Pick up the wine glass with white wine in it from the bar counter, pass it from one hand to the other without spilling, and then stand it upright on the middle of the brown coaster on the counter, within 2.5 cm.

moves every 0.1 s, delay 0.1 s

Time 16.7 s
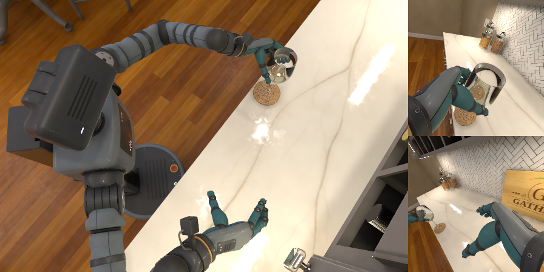C573 R517663261513567573598500483096t515488623i521606624m504606626r487606622l472604602e449676195 L555699363560561448435500424077t515501626i521409625m504411625r488414622l473412609e463706402

L498508501
L498505500
L498504500
hold
hold
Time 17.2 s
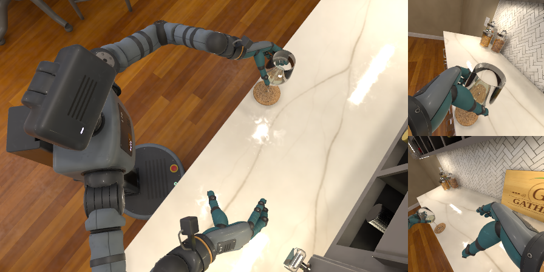C573 R517663261513567573598500483096t515488623i521606624m504606626r487606622l472604602e449676195 L555702363560561449435500424077t515501626i521409625m504411625r488414622l473412609e461707402

hold
hold
L499501500
Lt500492501i500508500m500502500
Lt499500500i499500500m500500501
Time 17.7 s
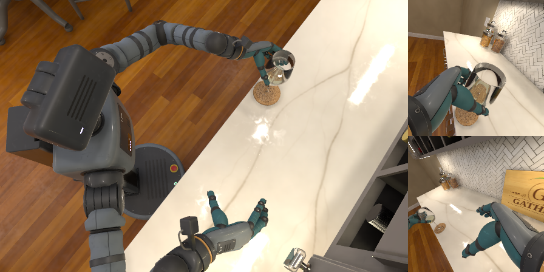C573 R517663261513567573598500483096t515488623i521606624m504606626r487606622l472604602e449675195 L555702363560561449435500424077t515502626i521409625m504411625r488414622l473412609e461708402

Lt500501500i500499500m500499500r500499500l500499500
Lt500501500i500498500m500498500r500498500
Lt500501500i500498500m500497499r500497500
Lt500501500i500497500m500497500r500496500l500497499
hold
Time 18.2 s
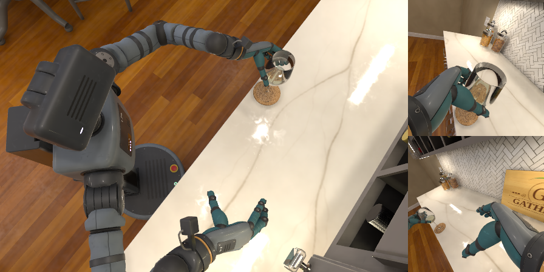C573 R517663261513567573598500483096t515488623i521606624m504606626r487606622l472604602e449675195 L555703363560562448435500424084t515506625i521405625m504408625r488411622l473411609e461708402

Li500499500
hold
L499499501
hold
hold
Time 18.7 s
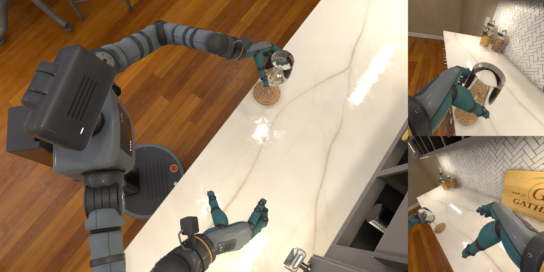C573 R517663261513567573598500483096t515488623i521606624m504606626r487606622l472604602e449675195 L555703363560561449435500424085t516506625i521404625m504407625r488409622l473408608e461708402

hold
hold
hold
Lt500499500
hold
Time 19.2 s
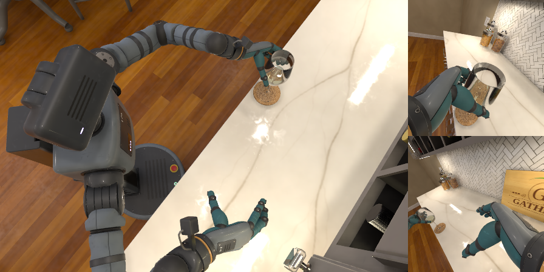C573 R517663261513567573598500483096t515488623i521606624m504606626r487606622l472604602e449675195 L555702363560561449435500424085t515506625i521404625m504407625r488409622l473408608e461708402

hold
hold
hold
hold
hold
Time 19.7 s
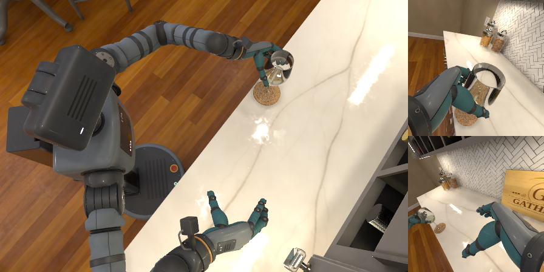C573 R517663261513567573598500483096t515488623i521606624m504606626r487606622l472604602e449675195 L555702363560561449435500424085t515506625i521404625m504407625r488409622l473408608e461708402

hold
Lt500499500
hold
hold
hold
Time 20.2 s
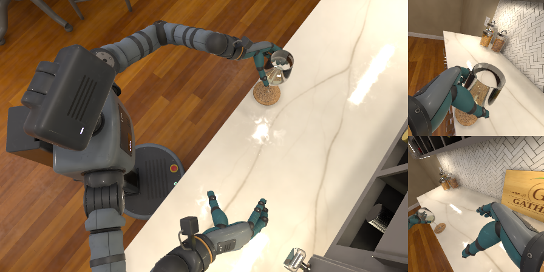C573 R517663261513567573598500483096t515488623i521606624m504606626r487606622l472604602e449675195 L555702363560561449435500424084t515505625i521404625m504407625r488409622l473408608e461708402

Lt500499500
Lt500498500
Lt501496501
hold
Lt501497500
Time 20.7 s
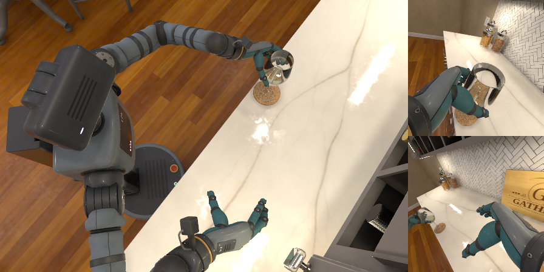C573 R517663261513567573598500483096t515488623i521606624m504606626r487606622l472604602e449675195 L555702363560561449435500424082t516503625i521404625m504407625r488409622l473408608e461708402

hold
hold
hold
hold
hold
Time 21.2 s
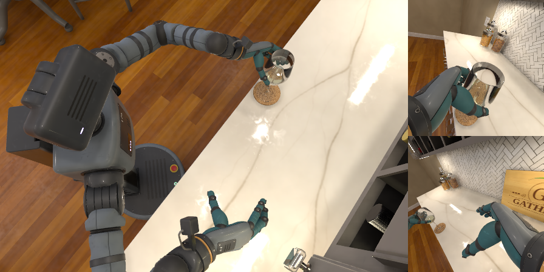C573 R517663261513567573598500483096t515488623i521606624m504606626r487606622l472604602e449675195 L555702363560561449435500424081t516501625i521404625m504407625r488409622l473408608e461708402

hold
Lt499500500
hold
hold
hold
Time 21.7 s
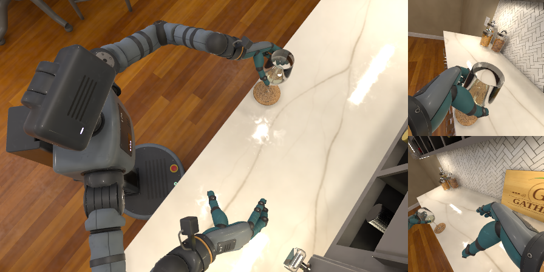C573 R517663261513567573598500483096t515488623i521606624m504606626r487606622l472604602e449675195 L555702363560561449435500424081t516502625i521404625m504407625r488409622l473408608e461708402

hold
hold
Lt500499500
hold
hold
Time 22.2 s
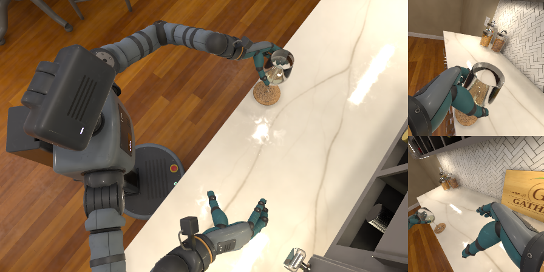C573 R517663261513567573598500483096t515488623i521606624m504606626r487606622l472604602e449675195 L555702363560561449435500424081t515502624i521404625m504407625r488409622l473408608e461708402

hold
Lt501500501
hold
L497499502
L495497504t500501499i500491499m500489500r500490500l500492496
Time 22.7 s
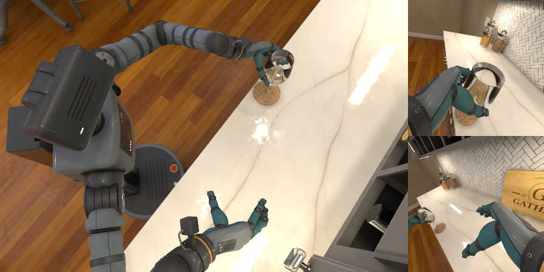C573 R517663261513567573598500483096t515488623i521606624m504606626r487606622l472604602e449675195 L555702364560561449435500424082t516503625i521404625m504407625r488409622l473408608e461708402

L490495508t500503499i500490499m500486500r500485500l500488494
L484491512t500504498r500488500
L477488518t500504499r500492500l499493497
L471485522t499506499m500499500
L468484522t499506500
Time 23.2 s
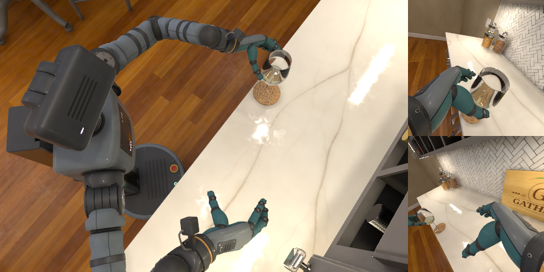C573 R517663261513567573598500483096t515488623i521606624m504606626r487606622l472604602e449676195 L547698370560561449435500424096t516507624i521394624m504393625r488394622l472396602e453704409

L467486521
L470488517
L475490513e473484513
L481494509e479486509
L487496505e485491506
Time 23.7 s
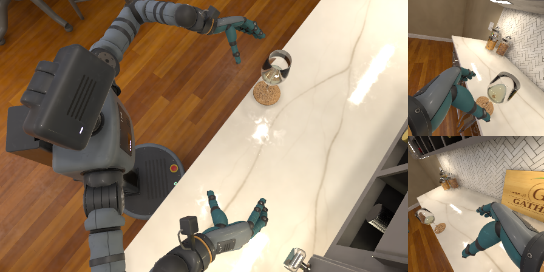C573 R517663261513567573598500483096t515488623i521606624m504606626r487606622l472604602e449675195 L531691379560561449435500424096t515512623i521394624m504394625r487393622l472395602e437696417

L493498502
R499500500 L497499500
hold
hold
hold
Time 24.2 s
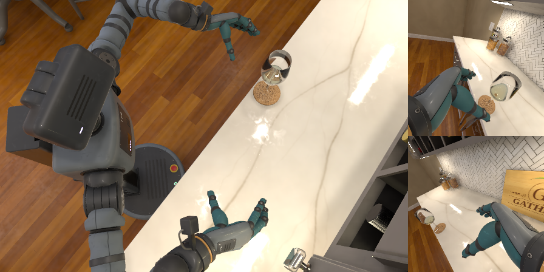C573 R517663261513567573598500483096t515488623i521606624m504606626r487606622l472604602e449675195 L529691380560561448435500424096t515512623i521394624m504394625r487393622l472395602e435695418

hold
hold
hold
hold
hold
